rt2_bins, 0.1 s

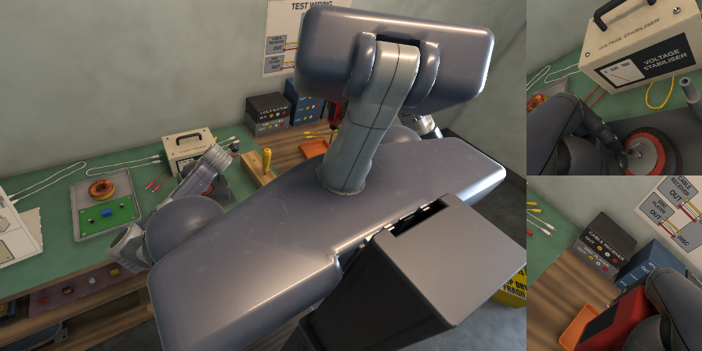R 396 -374 321, 0 0 -100, 100 0 0, 36, tips 15 13 124, 20 64 127, 3 64 127, -13 57 122, -28 56 109. L 487 89 81, 0 0 -100, -92 -38 0, 0, tips 15 -40 124, 16 -53 125, 7 -45 63, -10 -43 56, -22 -42 50. Base. Camera -118 230 789, 57 -38 -73, -48 -87 8

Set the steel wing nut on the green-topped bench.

0 128 128 128 128 128 128 200 128 128 128 128 128 128 128 128 128 128 128 128 128 128 128 128 128 135 128 128 128 255 128 128 128 128 128 128 128 128 128 128 128 128 128 128 128 128 128 128
